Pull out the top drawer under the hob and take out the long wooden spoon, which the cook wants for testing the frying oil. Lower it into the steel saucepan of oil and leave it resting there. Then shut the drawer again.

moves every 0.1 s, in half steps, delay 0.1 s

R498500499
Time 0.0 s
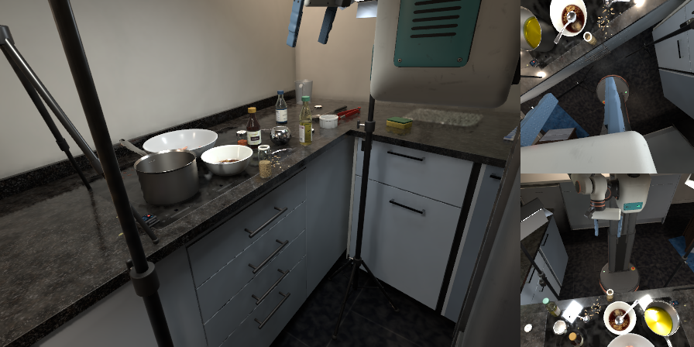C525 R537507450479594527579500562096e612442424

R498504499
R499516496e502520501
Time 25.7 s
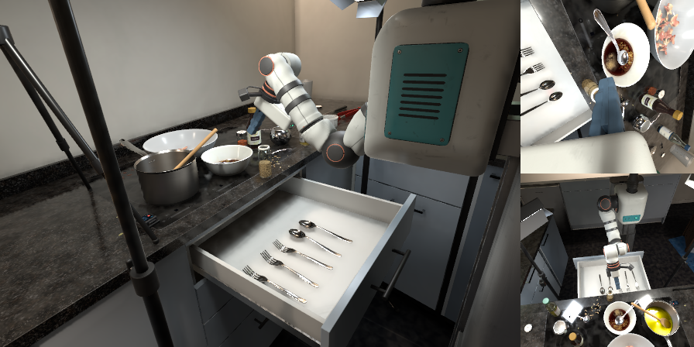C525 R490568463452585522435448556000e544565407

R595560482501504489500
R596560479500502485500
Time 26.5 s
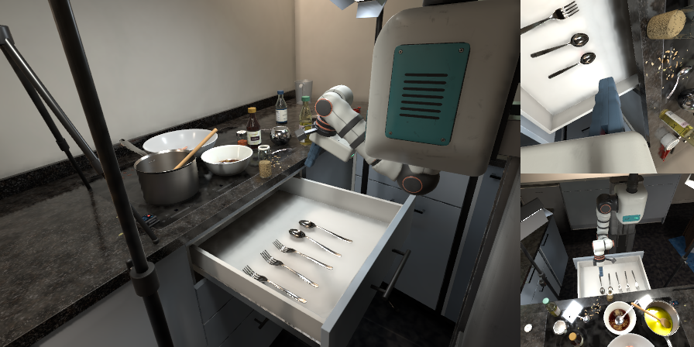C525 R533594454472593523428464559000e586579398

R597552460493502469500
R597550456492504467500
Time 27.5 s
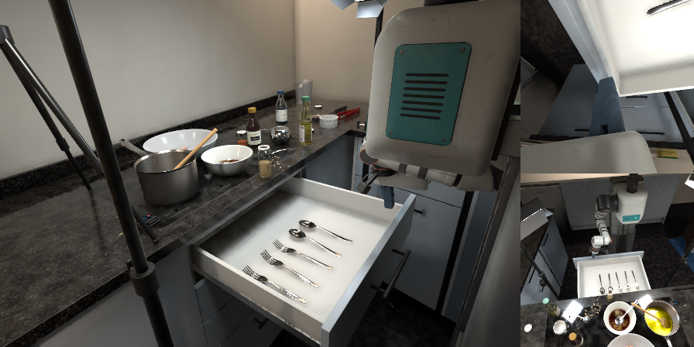C525 R586616425527596507425516564000e616566371

R523542439491502513500
R496544451493500525500
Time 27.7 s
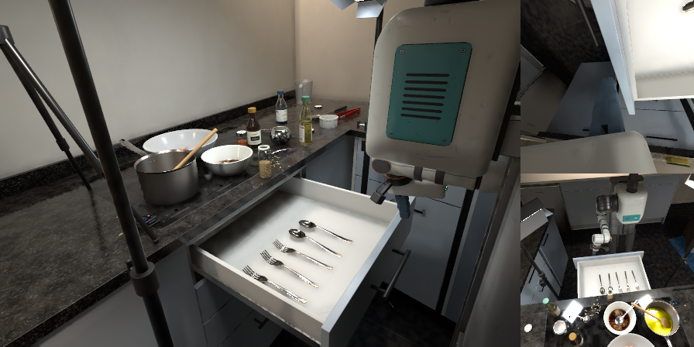C525 R592620417528596503425520563000e620560364

R476538461495500533500
R469526474496500528500
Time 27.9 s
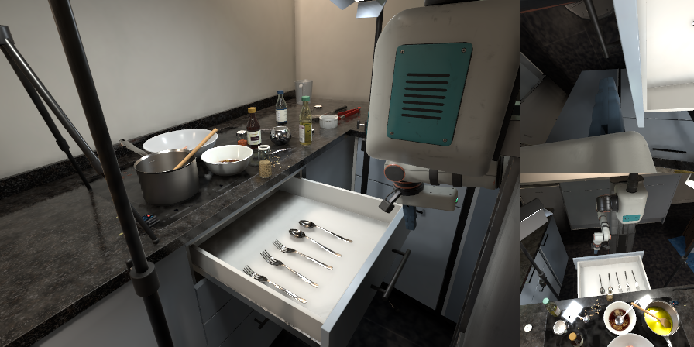C525 R593625411519598501424514563000e623555361

R473518485498500521500
R483510493
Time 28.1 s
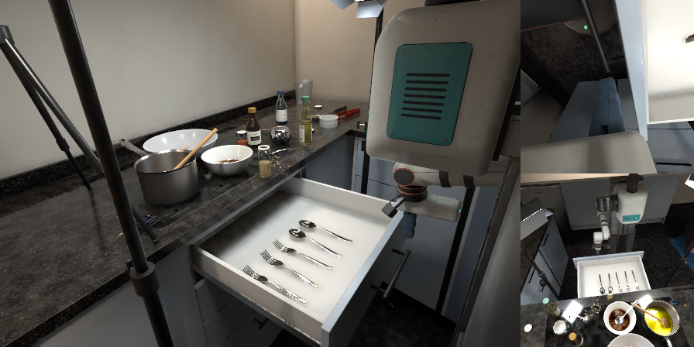C525 R590628408508600500423506563000e625552359

R493502498499500504500
hold
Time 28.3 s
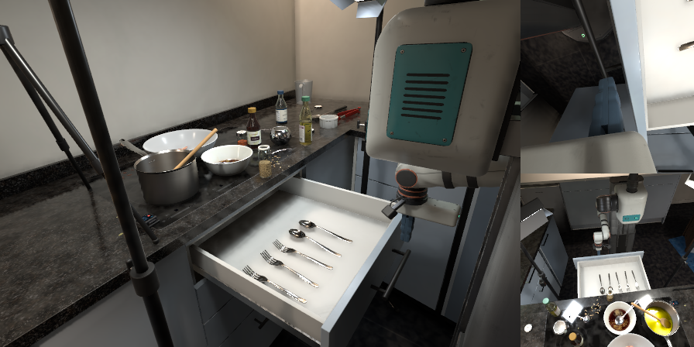C525 R588630407503600499422503563000e625551359

hold
hold
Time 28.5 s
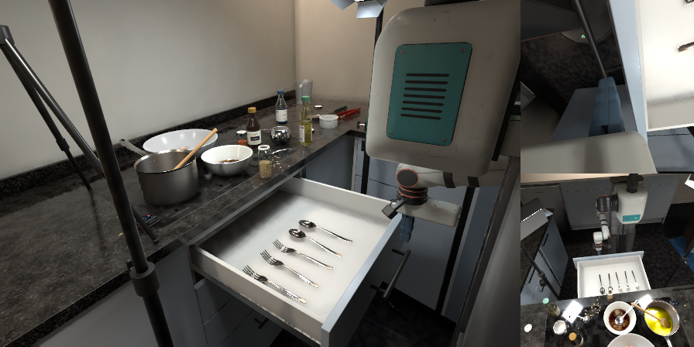C525 R588630407502600499423502563000e626551359

hold
R496500501
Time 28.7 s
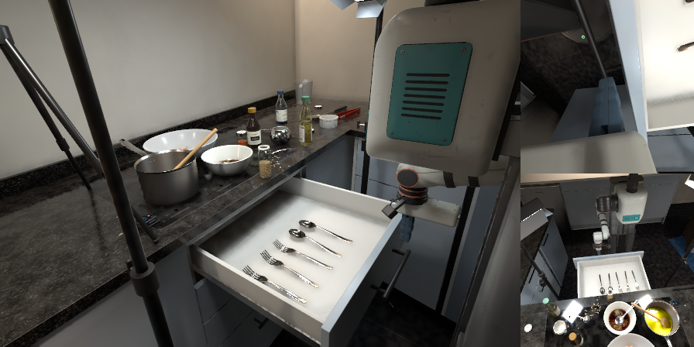C525 R588630407502600499422502563000e626551359

R494500502
R494500502
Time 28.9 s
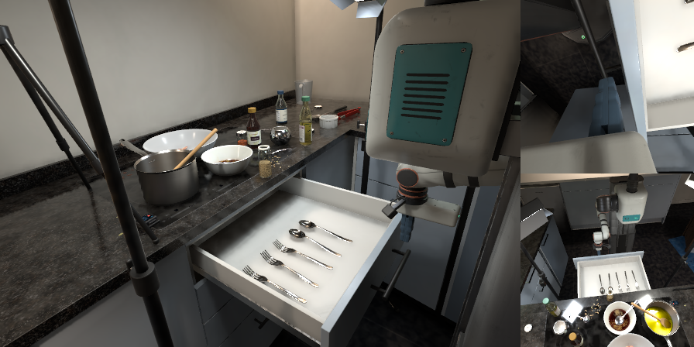C525 R588630407502600499422502563000e626551360

hold
hold
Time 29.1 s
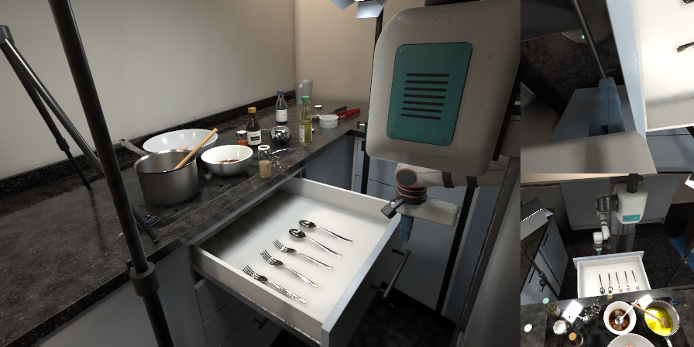C525 R587630408502600499422502563000e626551360

R496500501
R486500508503500503500
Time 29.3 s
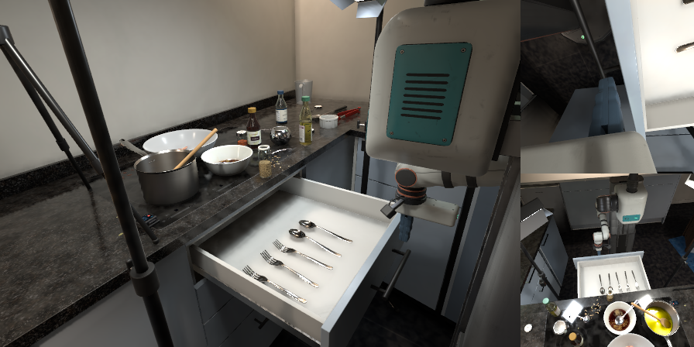C525 R587630408502600499422502563000e626551360

R472500519507500508500
R459502531510500514500
